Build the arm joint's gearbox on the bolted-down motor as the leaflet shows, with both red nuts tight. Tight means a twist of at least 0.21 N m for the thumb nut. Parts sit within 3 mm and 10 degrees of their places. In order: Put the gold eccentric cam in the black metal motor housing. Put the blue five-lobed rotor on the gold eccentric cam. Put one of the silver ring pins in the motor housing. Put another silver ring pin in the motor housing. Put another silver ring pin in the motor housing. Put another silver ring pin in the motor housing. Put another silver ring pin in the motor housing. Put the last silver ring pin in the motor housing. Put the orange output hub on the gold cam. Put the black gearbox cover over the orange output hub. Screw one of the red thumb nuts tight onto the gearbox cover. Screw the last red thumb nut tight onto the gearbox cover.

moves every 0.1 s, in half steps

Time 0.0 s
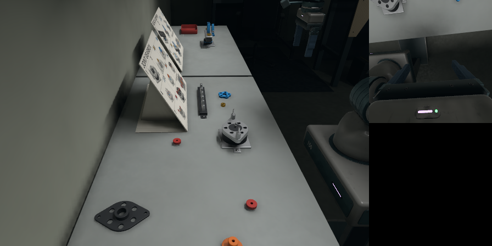C533 R603571484501600500501500600110e655490418

R500500500500500500460
R488508503500504500460
R470524507501510502460
R447542514500516500464
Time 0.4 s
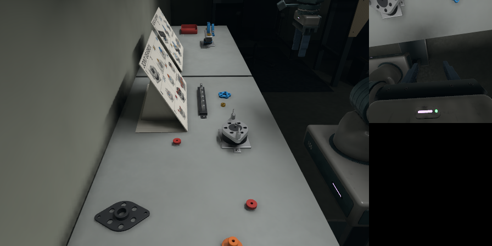C533 R599574485500600500506500600049e651490418

R429556518500522500500
R418564523500528500500
R416568524501528502500
R416568524501528502500
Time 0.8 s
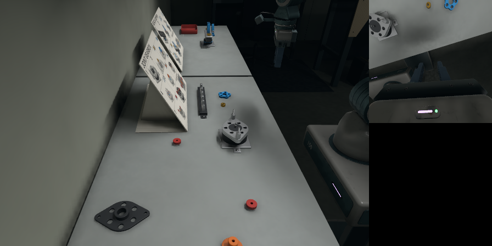C533 R583587489500600500524500597035e625488421

R416568524501528502500
R413568523500530500500
R414568524500530500500
R415568522501528502500
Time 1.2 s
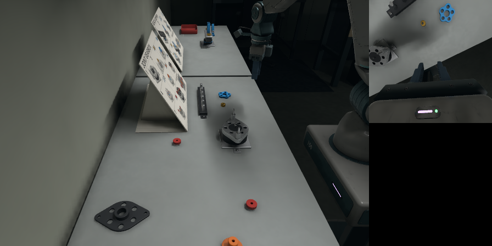C533 R566601494501600500543500590035e597495424

R415566522501528502500
R415566522501528502500
R415568522499528503500
R422574521499526503500
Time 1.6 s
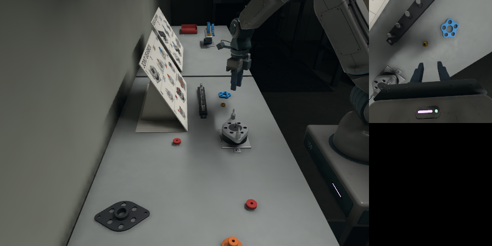C533 R549614498500600500559500580035e578506429

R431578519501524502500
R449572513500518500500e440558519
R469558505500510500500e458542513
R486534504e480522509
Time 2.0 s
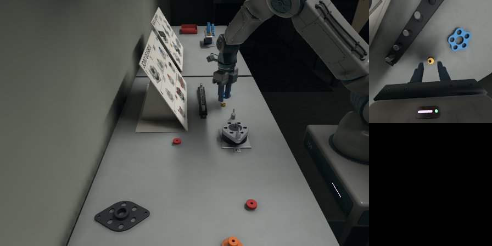C533 R540628500501600500568500574035e565517434

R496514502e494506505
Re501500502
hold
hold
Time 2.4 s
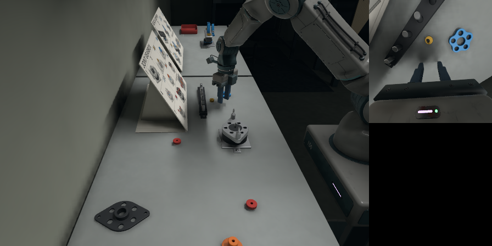C533 R539629500500600500568500574035e565518434

R499482503500502500500
R494468507500506500500
R479472521501522502500
R466490531500536500500
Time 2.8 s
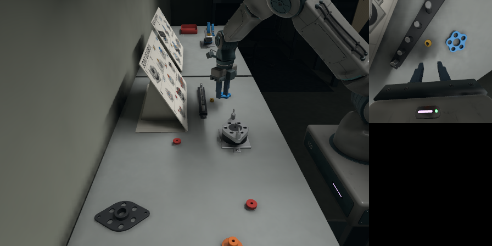C533 R537624503500600500575500567035e565517434

R470510530500530500500
R483520517500516500500
R496518506
R498508501500502500500
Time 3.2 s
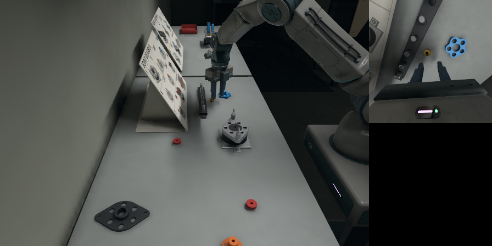C533 R533627506500600500581500558035e561523436

hold
hold
hold
R494504507500476500500
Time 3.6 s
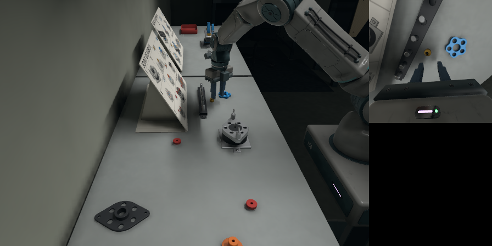C533 R533627506500600500581500558035e561523436

R488506512500448500500
R485512520500424500500e505508531
R481516522501414502500e505512535
R486528518501434502500
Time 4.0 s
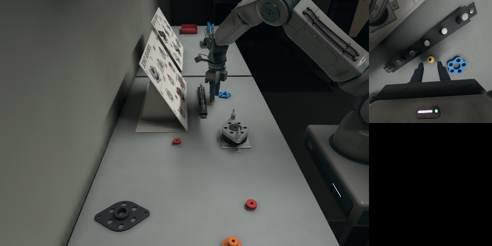C533 R530630510500600500541500591035e562524442

R493536508500464500500
R498528501500486500500
R498512501500496500465
R501502502
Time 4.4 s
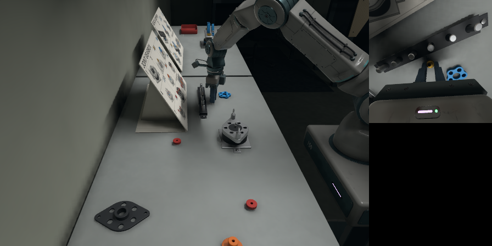C533 R530635511500600500532500595018e561527445

hold
hold
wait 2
R500476500
R499446498
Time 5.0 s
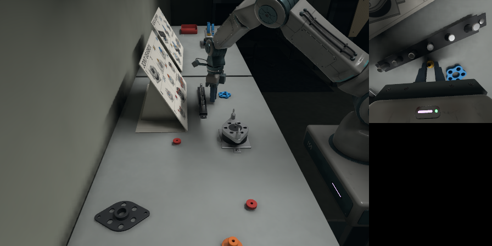C533 R530632511500600500532500595018e562526445

R499412498501498502500
R502396490500492500500
R507398468500474500500
R512412439500452500500e549436449
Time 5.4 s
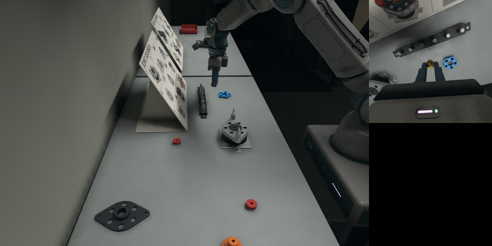C533 R530612507499600500521500598018e569516439

R515444409500430500500
R518472392499416498500
R521492384499410498500
R521498384500408500500
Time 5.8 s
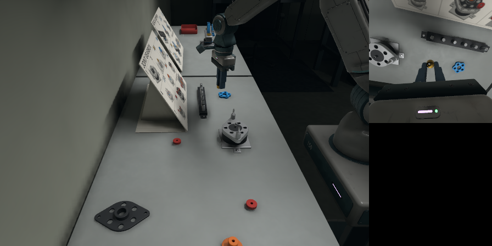C533 R534607485500600500463500593018e581504429

R521500384500408500500
R521498384500408500500
R521498384500408500500
R524498385500408500500
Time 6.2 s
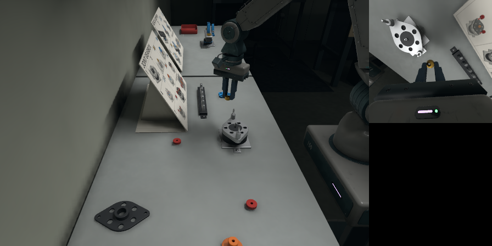C533 R539607462500600500414500552018e594496422

R522500386500410500500
R520502391500414500500
R516508415500434500500
R510512445500456500500
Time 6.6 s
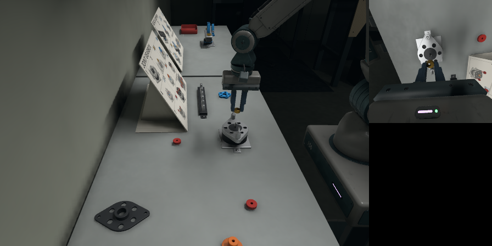C533 R543608443500600500400500501018e604492417

R505510473500478500500
hold
R500500500
hold
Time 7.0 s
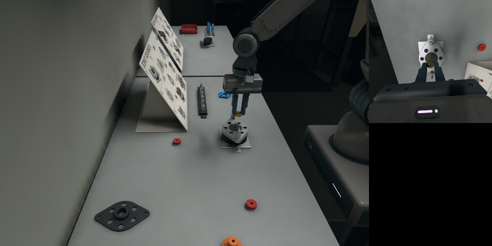C533 R543609440500600500400500494018e605491417

hold
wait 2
R499504503
R499508503
R497512504
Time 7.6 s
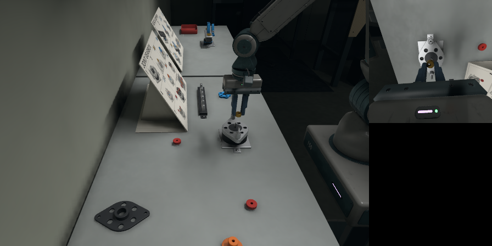C533 R543610441500600500400500495018e604492417

R499512503
R497510504
R497510504
R497510504500502500500
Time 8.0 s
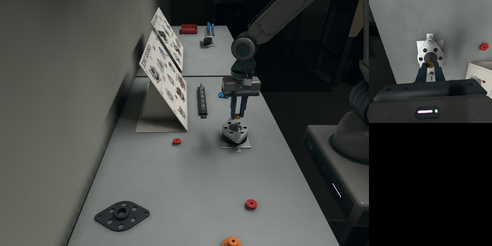C533 R542612442500600500400500495018e602492417

R499510503
R499510503
R497510504
R497512504
